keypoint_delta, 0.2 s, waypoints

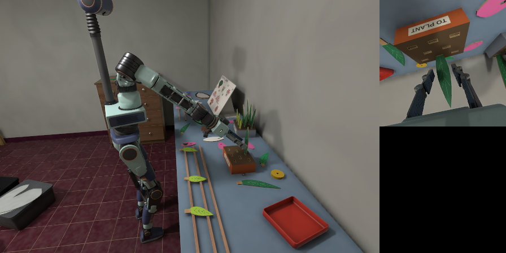R 239 512 855, 76 65 6, -8 0 100, 55. Base. Camera 1460, -2 43 90, 100 4 0

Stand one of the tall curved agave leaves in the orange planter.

R471488512500502500500502500
